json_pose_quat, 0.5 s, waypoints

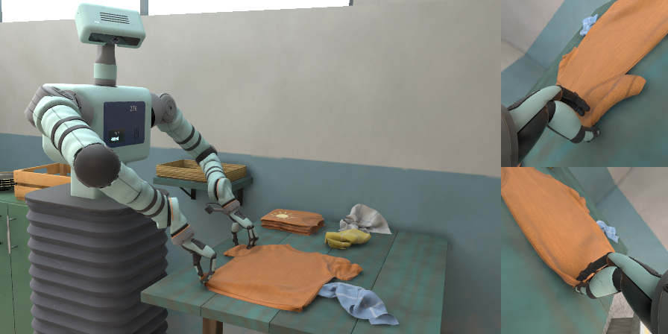R 400 -83 827, 0 0 -100, 97 26 0, 0, tips 12 36 104, 19 46 105, 3 38 105. L 361 248 813, 0 0 -100, -100 0 0, 31, tips 13 -17 104, 18 -60 105, 3 -61 105. Base. Camera 981 -1110 1324, -40 90 -16, 91 41 3
{"right": {"position": [0.400, -0.083, 0.827], "rotation": [0.002, -0.609, -0.793, -0.001], "gripper": 0.000, "thumb": [0.012, 0.036, 0.104], "index": [0.019, 0.046, 0.105], "middle": [0.003, 0.038, 0.105]}, "left": {"position": [0.361, 0.248, 0.813], "rotation": [0.001, -0.707, 0.708, -0.002], "gripper": 0.031, "thumb": [0.013, -0.017, 0.104], "index": [0.018, -0.060, 0.105], "middle": [0.003, -0.061, 0.105]}, "base": [0.000, 0.000, 0.000]}

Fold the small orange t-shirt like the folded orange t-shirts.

{"right": {"rotation": [0.002, -0.609, -0.794, -0.001], "thumb": [0.018, 0.072, 0.080], "index": [0.016, 0.023, 0.092], "middle": [0.006, 0.025, 0.096]}, "left": {"position": [0.369, 0.248, 0.813], "rotation": [0.002, -0.705, 0.710, 0.001], "gripper": 0.017, "thumb": [0.013, -0.025, 0.104], "index": [0.018, -0.054, 0.106], "middle": [0.003, -0.054, 0.105]}}
